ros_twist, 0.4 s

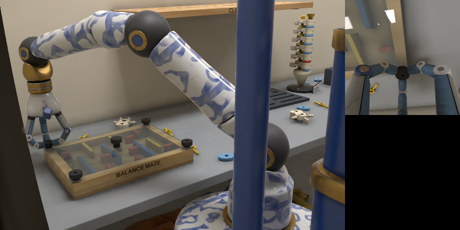R 507 340 51, 0 1 -100, 59 80 0, 23, tips 0 -20 132, 17 10 132, -17 10 132. Base. Camera -456 540 433, 81 -50 -32, -53 -84 -3

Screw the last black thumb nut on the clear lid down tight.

twist: {linear: {x: 0.001, y: 0.001, z: -0.003}, angular: {x: 0.00, y: 0.00, z: -2.26}}
gripper: {position: 0.009}
thumb: {thumb_x: 0.000, thumb_y: 0.000, thumb_z: 0.000}
index: {index_x: 0.000, index_y: 0.000, index_z: 0.000}
middle: {middle_x: 0.000, middle_y: 0.000, middle_z: 0.000}
cmd_vel: {linear: {x: 0.000, y: 0.000}, angular: {z: 0.000}}
